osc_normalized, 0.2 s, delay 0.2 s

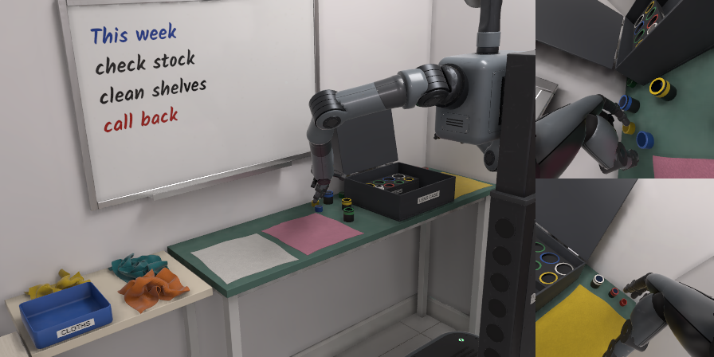R 423 -362 196, 0 0 -100, 100 0 0, 96, tips 17 -13 122, 29 106 123, 6 107 125, -18 107 121. L 553 238 57, 29 17 -94, -57 82 -3, 27, tips 17 -17 123, 26 -76 125, 6 -44 75, -13 -40 67. Base. Camera -890 1463 740, 78 -54 -30, -58 -81 -5

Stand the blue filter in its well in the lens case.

[0.000, 0.000, 0.000, 0.000, 0.000, 0.000, -1.00, 0.000, 0.000, 0.000, 0.000, 0.000, 0.000, 0.000, 0.000, 0.000, 0.000, 0.000, 0.000, 0.000, -0.002, -0.027, 0.003, 0.006, 0.000, 0.43, 0.000, 0.000, 0.000, 0.000, 0.000, 0.000, 0.000, 0.000, 0.000, 0.000, 0.000, 0.000, 0.000, 0.000, 0.000]
